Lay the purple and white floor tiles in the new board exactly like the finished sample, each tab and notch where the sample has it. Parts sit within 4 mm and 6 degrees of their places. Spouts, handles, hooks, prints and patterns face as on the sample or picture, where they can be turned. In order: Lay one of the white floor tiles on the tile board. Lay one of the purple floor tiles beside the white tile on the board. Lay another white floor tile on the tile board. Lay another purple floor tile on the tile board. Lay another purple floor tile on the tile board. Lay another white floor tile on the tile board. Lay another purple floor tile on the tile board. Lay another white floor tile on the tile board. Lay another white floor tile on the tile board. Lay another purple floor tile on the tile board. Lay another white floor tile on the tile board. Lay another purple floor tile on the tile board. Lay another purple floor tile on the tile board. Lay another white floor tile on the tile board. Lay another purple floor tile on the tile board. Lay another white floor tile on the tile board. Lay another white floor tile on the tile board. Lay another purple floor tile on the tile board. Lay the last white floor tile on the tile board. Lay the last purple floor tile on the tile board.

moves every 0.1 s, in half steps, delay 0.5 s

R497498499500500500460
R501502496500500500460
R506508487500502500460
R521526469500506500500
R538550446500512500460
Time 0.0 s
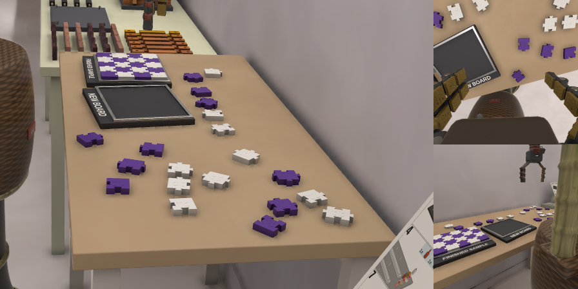C522 R469588644500600500495500400132e379468663

R552572426500514500460
R561582414500516500460
R563584409499516498463
R563584409499518498500
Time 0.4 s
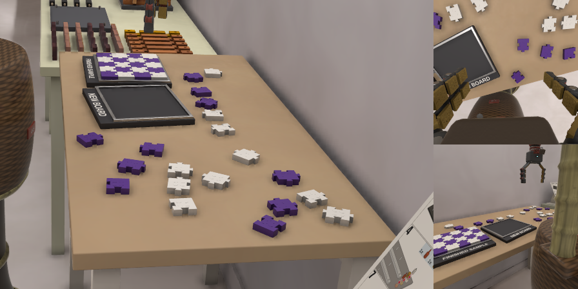C522 R470589643500600500494500400126e380468663

R561586410499518496500
R562588412497518497500
R562594412497516497500
R564598413497516499500
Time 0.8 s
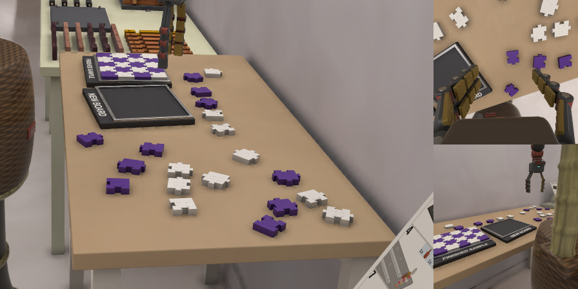C522 R483606626499600501483501402086e401478653

R560596419497516499500
R555586427497514497500
R540564445499512496500
R526542465499508496500
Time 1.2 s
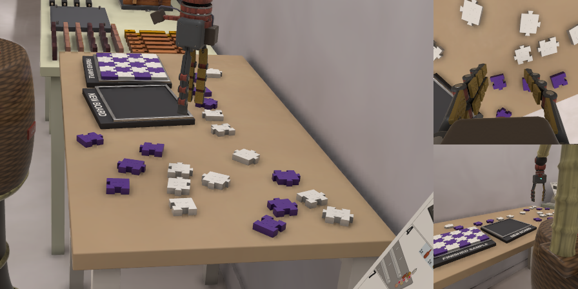C522 R495624608499600501471501404068e418492641

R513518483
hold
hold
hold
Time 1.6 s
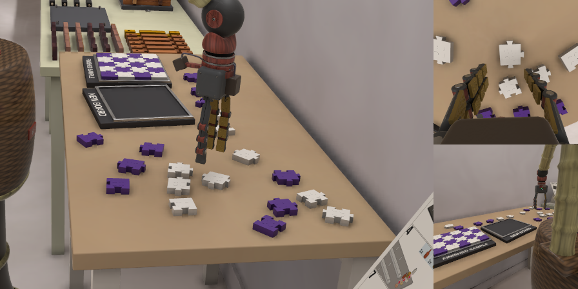C522 R506641594499600501462500407068e430506632

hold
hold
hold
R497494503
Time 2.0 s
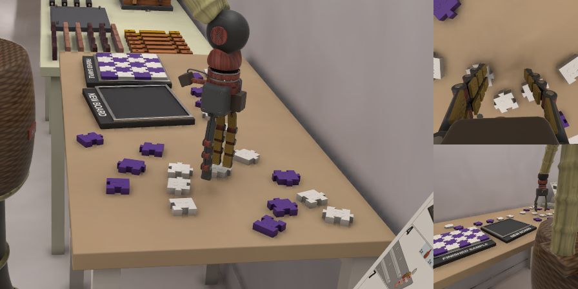C522 R508645591500600501460500408068e433512628

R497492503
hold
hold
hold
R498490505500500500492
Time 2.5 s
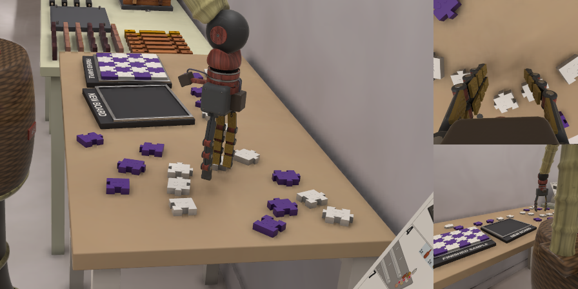C522 R508645591500600500460500408068e433512629

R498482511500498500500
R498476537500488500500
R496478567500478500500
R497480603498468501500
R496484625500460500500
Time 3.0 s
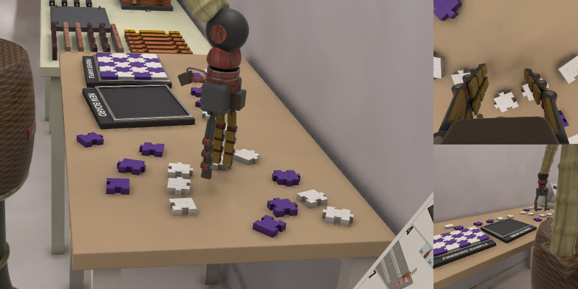C522 R508645591500600500460500408068e433511629

R498490637500456500500
R498494637500454500500
R498498637500454500500
R496498637503454501500
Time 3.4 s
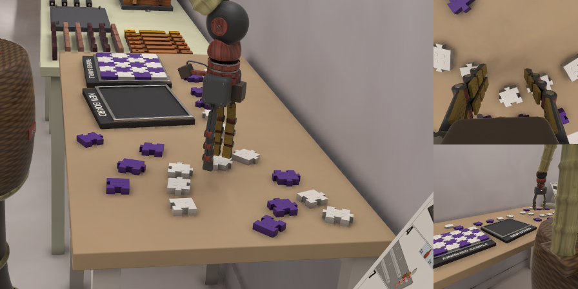C522 R508641600500600500469500405064e431506636

R498496637503454501500
R496496635503454501500
R495496635502454499500
R495496635502456499500
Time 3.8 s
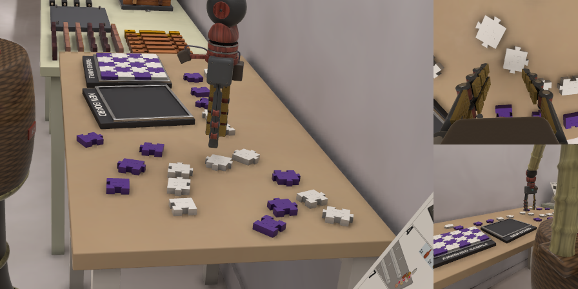C522 R508640627500600499499499400060e431501650

R498496637502456499500
R500496636503454501500
R499496634503454501500
R499496632502454499500
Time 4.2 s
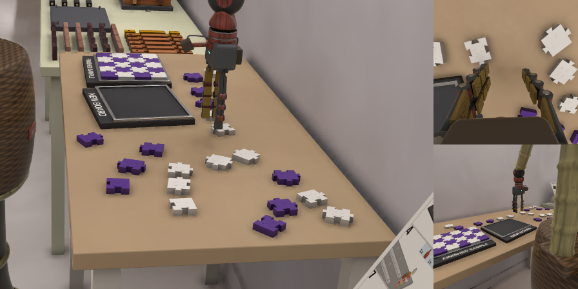C522 R508640654500600499531499405060e430499663

R497496633502456499500
R495496635503456501500
R497496635503454501500
R499496634502454499500
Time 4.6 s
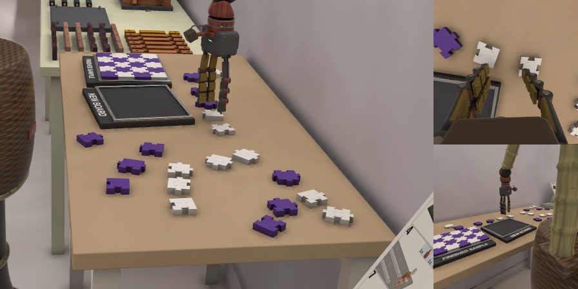C522 R507640678500600499556499417060e430499674

R499498632504454499500
R499496634504456499500
R497500633503454501500
R497502635502454499500
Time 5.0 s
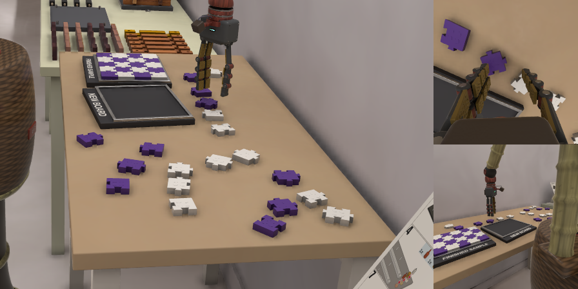C522 R507640709500600499581500441060e430502691

R497506633502454499500
R498510630502456499500
R498512620502460499500
R499512603502466499500
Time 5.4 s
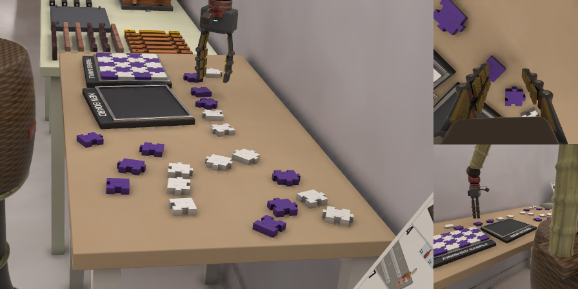C522 R507640733500600499594500466060e431505701

R498508571502476499500
R498504541504486499500
R497500514
R498496501502498499500
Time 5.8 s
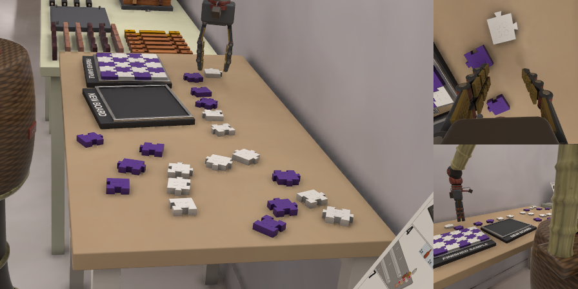C522 R507642763500600499600500501060e432517719

hold
hold
hold
R497496499
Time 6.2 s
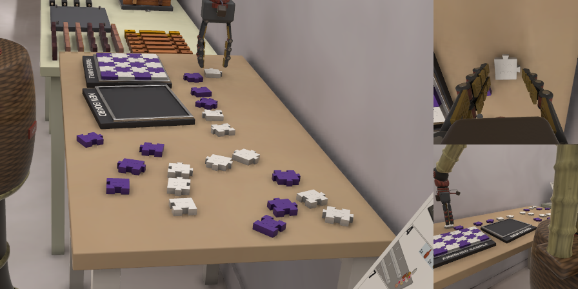C522 R507645777500600499599500516060e432521724

hold
R496494495
hold
hold
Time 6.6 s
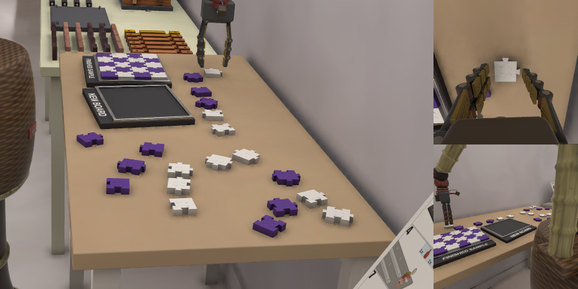C522 R507645777500600500599500517060e432522724

hold
R501510497500504500500
R505522496500508500500
R504526494500508500500
R501516496
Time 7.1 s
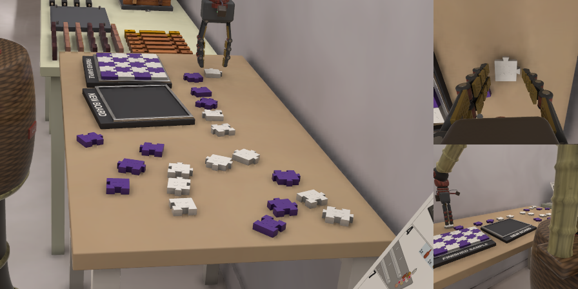C522 R507644777500600500599500516060e432521724

R497504499
hold
hold
hold
hold
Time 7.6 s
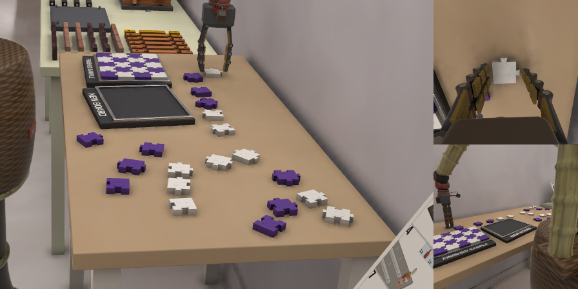C522 R508649776500600500599500512060e434525725

R499496496500500500487
hold
hold
R497496499
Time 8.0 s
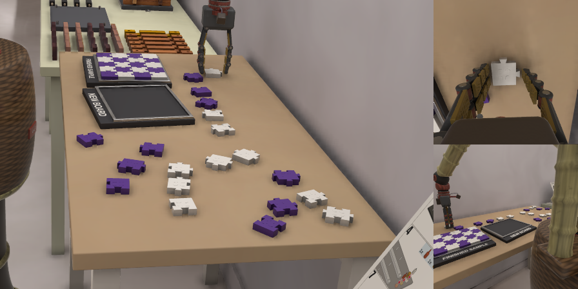C522 R508650776500600500599500512060e434525725

hold
hold
R497488497
R497470497500500500495
R495450493500508500500
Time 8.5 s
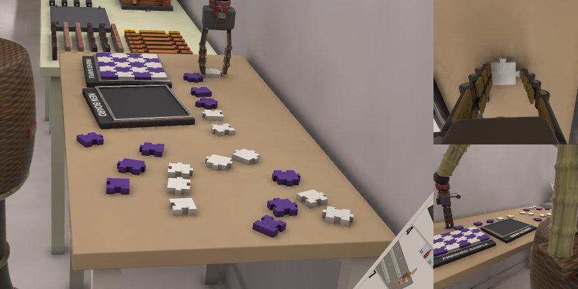C522 R508650776500600500599500512052e434525725

R488440485500522500500
R478446469500542500500
R467456455500564500500
R461472444500580500500
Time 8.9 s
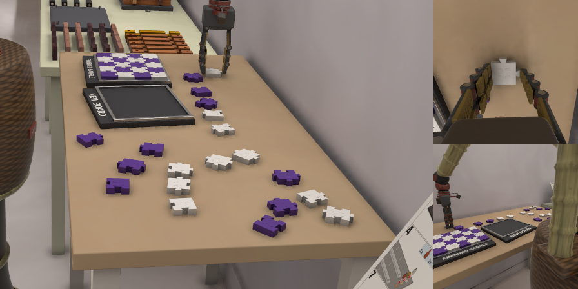C522 R508649776500600500599500512051e434525725

R457486439500588500500
R456494437498590501500
R457496439498590501500
R457496439500590500500
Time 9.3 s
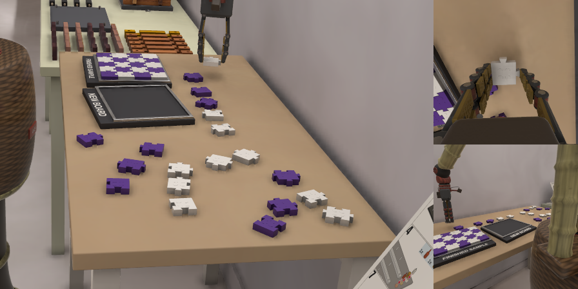C522 R505639773500600500600500492051e430517722

R457496439500590500500
R456494437501592502500
R457494439501592502500
R457496439500590500500
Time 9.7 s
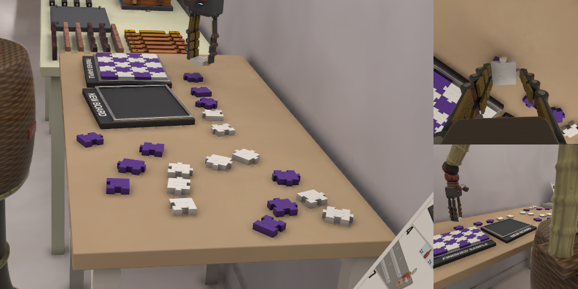C522 R497637761500600500578500437051e425507715

R457496439498590501500
R457498439498590501500
R457500439500590500500
R457506439500590500500
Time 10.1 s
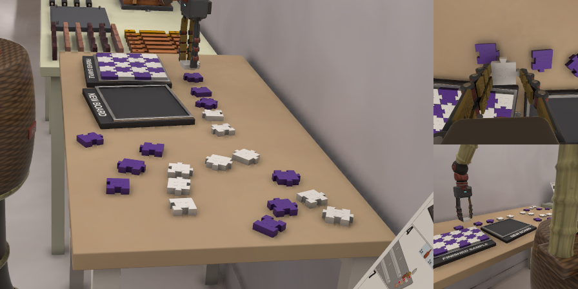C522 R488637748500600501518501402051e419498707

R457510439500590500500
R458514443498586501500
R462514448498578501500
R471512461500560500500
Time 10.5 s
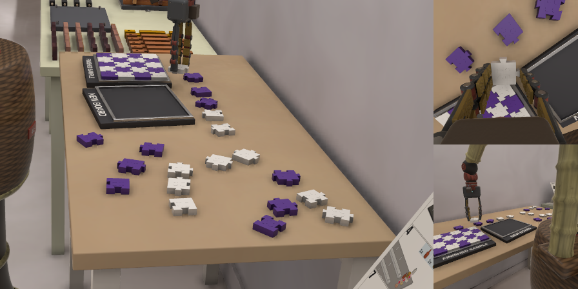C522 R480637736500600500457500410051e414493701

R480510473500540500500
R488504485500520500500
R495498493500508500500
hold
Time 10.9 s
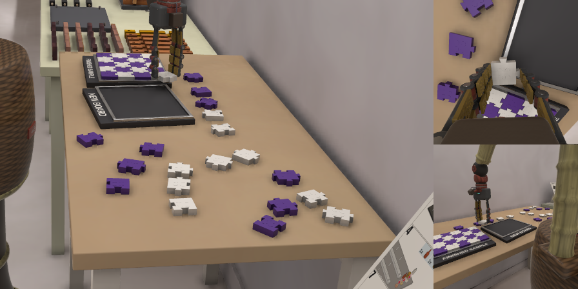C522 R472640724500600500414500449051e411490696

hold
hold
R497498499
R498504501500502500500
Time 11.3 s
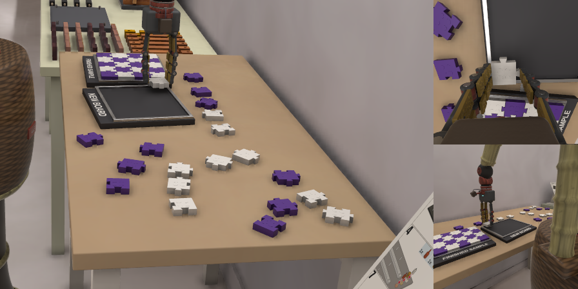C522 R470642721500600500406500466051e411490694

R500506500
R500506500
R499504498
R497506497
R497504497
R497504497
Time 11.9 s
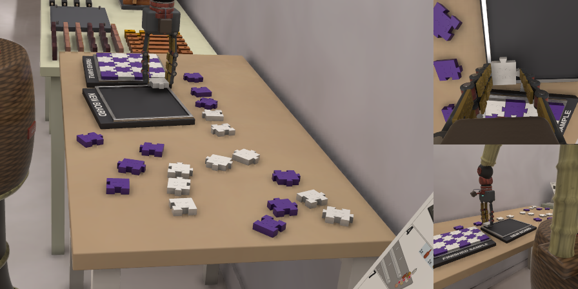C522 R470643721500600500405500468051e411491695

R497502499
hold
R497498499
hold
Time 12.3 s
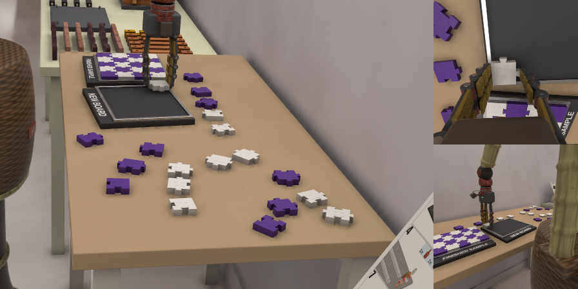C522 R470645721500600500405500468051e412492695

hold
hold
R497496499500500500516
hold
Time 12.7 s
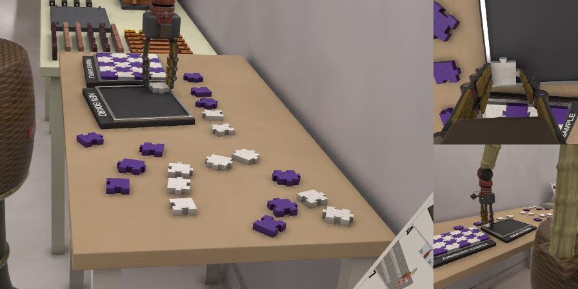C522 R470646721500600500405500468051e413492695

hold
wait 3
R497496497
R496486495
R495474493500496500500
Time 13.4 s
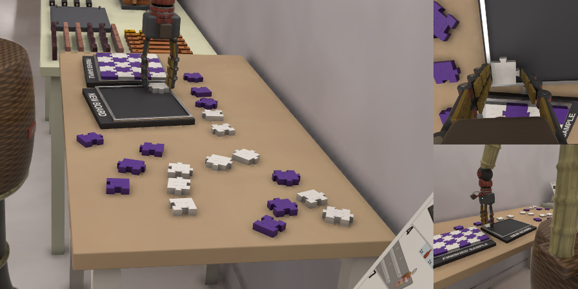C522 R470646721500600500405500468061e413492695

R493464479500478500500
R486464462500460500500
R480470444502438499500
R472478429500424500500
R470486423500414500500
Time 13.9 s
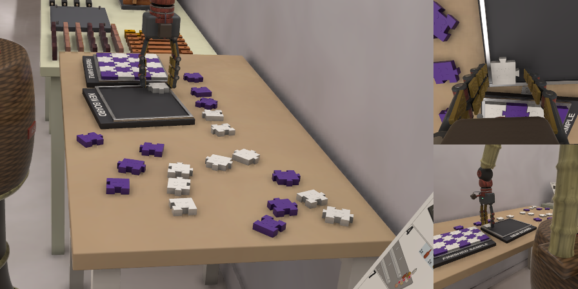C522 R470645721500600500405500468067e412492695

R472492423498412501500
R472498423498412501500
R472498423498412501500
R470496422500412500500
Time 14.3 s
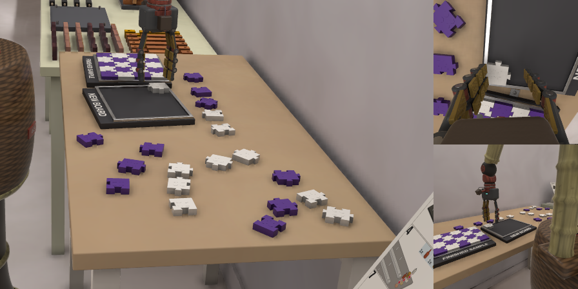C522 R467639713500600500420500439067e406486688

R470496422500412500500
R470498422498412501500
R470498423498412501500
R470496423498412501500
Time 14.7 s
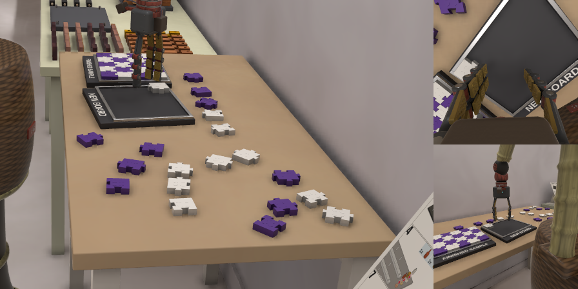C522 R461638697500600500469500405067e402483681

R470496422498412501500
R472496421497412499500
R472498423497412499500
R472498423498412501500
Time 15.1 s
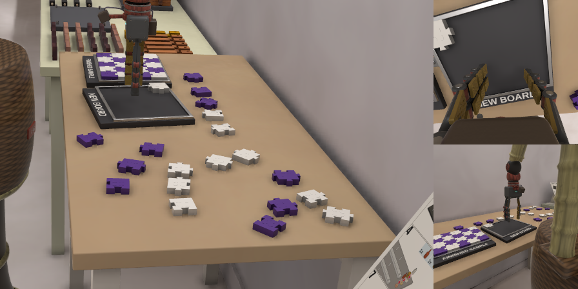C522 R456638682500600501529501404067e398481674

R470498423498412501500
R472502423498412501500
R472506421498412501500
R472514421498412501500
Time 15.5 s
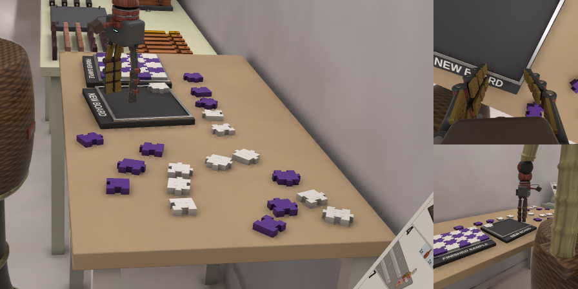C522 R450637667500600501578500437067e394479667

R472520423500414500500
R473524431498422501500
R477522442497432499500
R485516459497452499500
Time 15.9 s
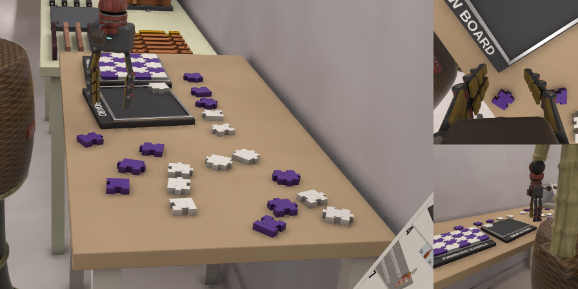C522 R445638652500600500600500493067e393479660

R489510474498470501500
R494504489498486501500
hold
hold
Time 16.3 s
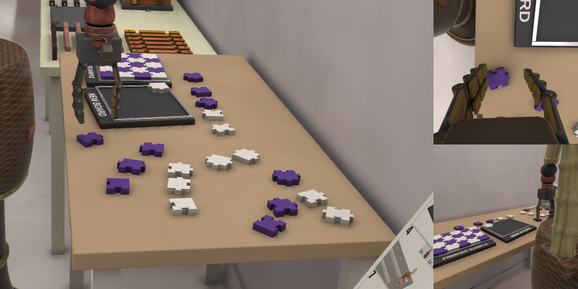C522 R440642637500600501588500548067e394481653

R498498501
hold
R500500500
R501500502
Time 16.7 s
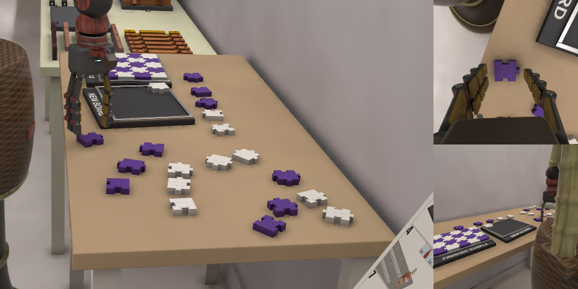C522 R438645632500600500577500564067e395482651

hold
R498498501
hold
hold
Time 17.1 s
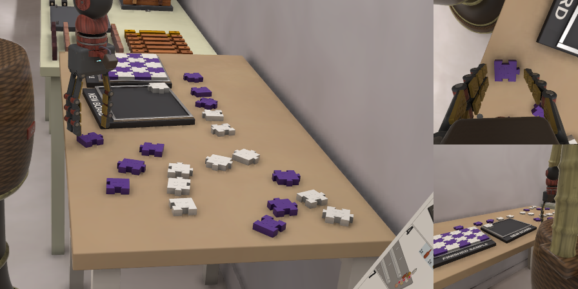C522 R438645632500600500577500564067e395482651

R500510500500506500500
R504520499500510500500
R502524499500508500500
R502514499
R496508501
hold
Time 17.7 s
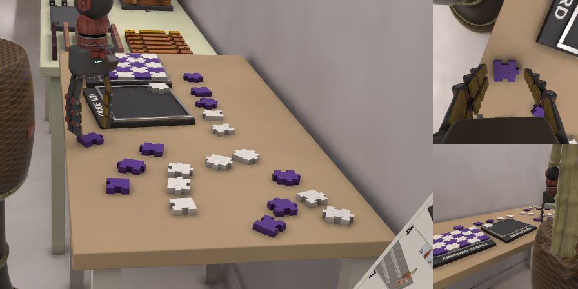C522 R438645633500600500577500563067e396483651

hold
hold
R499496498500500500480
hold
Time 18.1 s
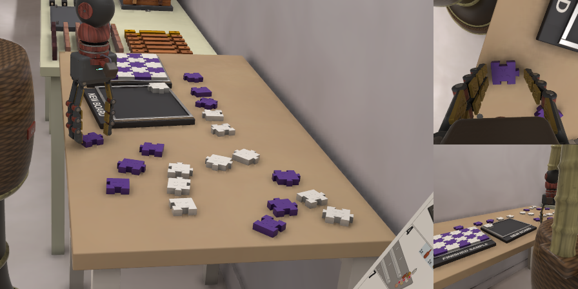C522 R439650632500600500580500560067e399485649

hold
hold
hold
hold
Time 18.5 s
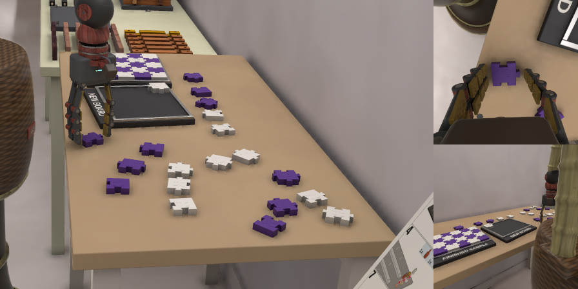C522 R439650632500600500580500560067e399486649

hold
hold
R498494501
R498478501500502500495
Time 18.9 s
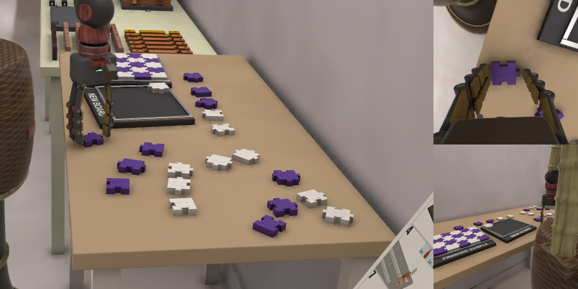C522 R439650632500600500580500560060e399486649

R499460504500504500500
R504448522500514500500
R510446545500528500500
R518454581500550500500
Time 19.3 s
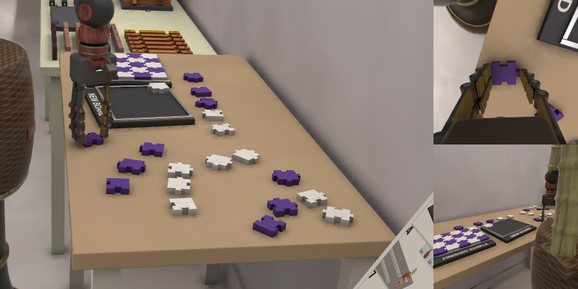C522 R439650632500600500580500560051e399485649

R527466609500568500500
R531480629502580499500
R533492635502586499500
R532498635504586499500
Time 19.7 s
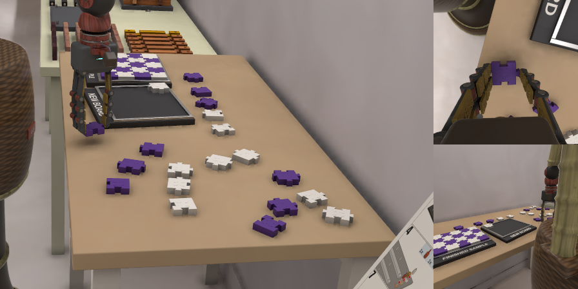C522 R440641636500600500586500551051e393480654

R531500633504586499500
R531500633503586497500
R533504633503588497500
R533510633504588499500
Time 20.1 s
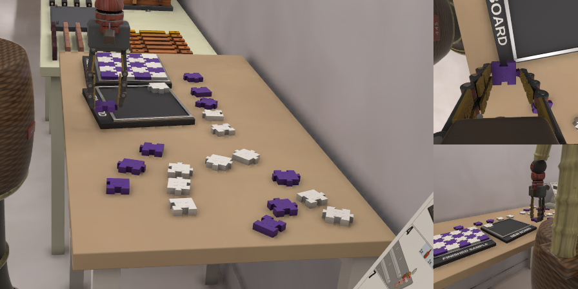C522 R445637657500600498599500510051e391478663

R532512631504586499500
R530514619504578499500
R525514604504566499500
R515512571504546499500
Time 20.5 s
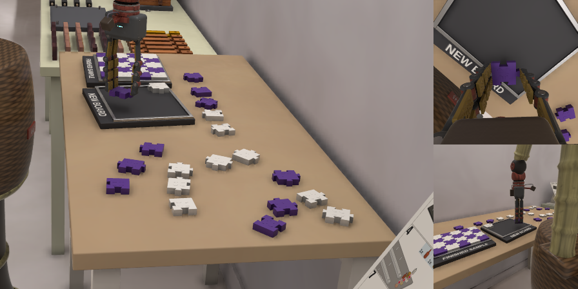C522 R452637683500600498588499452051e395479674

R509506543504530499500
R502502516
R499498504
hold
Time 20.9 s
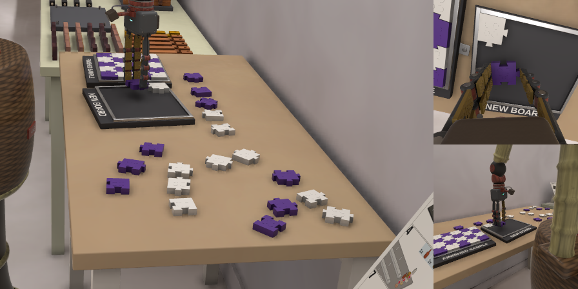C522 R458640709500600498549498413051e402484687

hold
hold
Re518500508
R499496498
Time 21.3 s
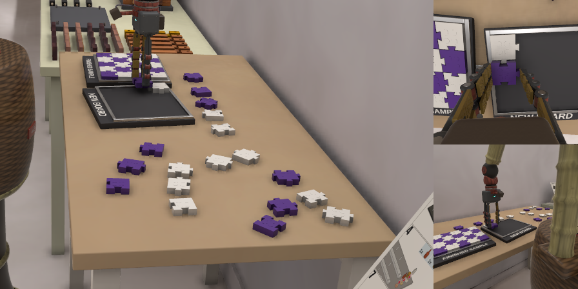C522 R460642717500600500532500405051e405487692

hold
hold
hold
hold
R499498496
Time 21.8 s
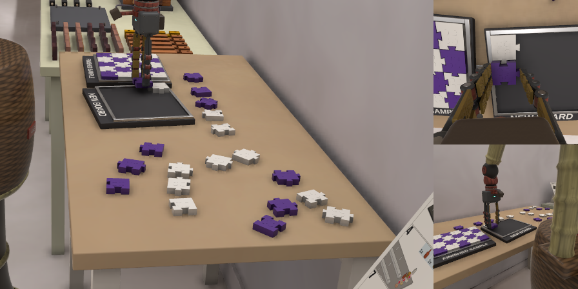C522 R460642717500600500532500405051e405487692

R498500494500502500500
R498502494
R497504497
R497506499
R497506499
R497508499
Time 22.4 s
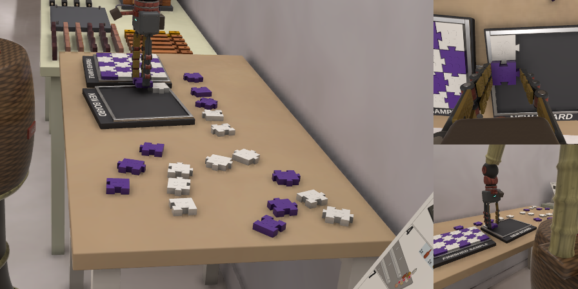C522 R460642717500600500532500405051e406486692

R497506499
R497506497
R499504498
R497502499
